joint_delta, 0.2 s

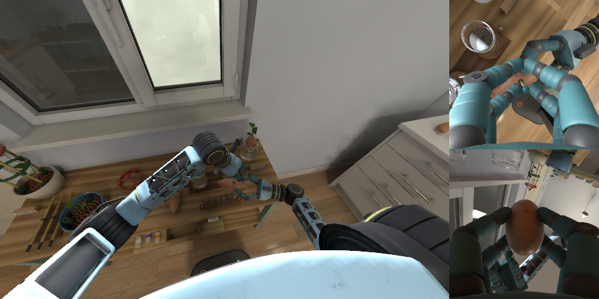R joints -22 15 7 91 113 -72 143, 373 -152 181, 44 90 0, -86 42 -30, 25, tips 19 -20 131, 19 21 131, -19 22 131, -19 -20 131. L joints 43 3 -62 100 43 -88 109, 392 -142 277, 12 -42 -90, -84 -53 13, 0, tips 18 6 130, 19 -7 130, -19 -9 131, -19 13 131. Torso joints 832. Base. Camera 126 -22 766, 60 -17 -78, -27 -96 0

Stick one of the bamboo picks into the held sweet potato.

R500500500500501500500485t499517494i501472487m501470486r501528487 L498501498500498503499508t500508501i500493500m500496500r500501500
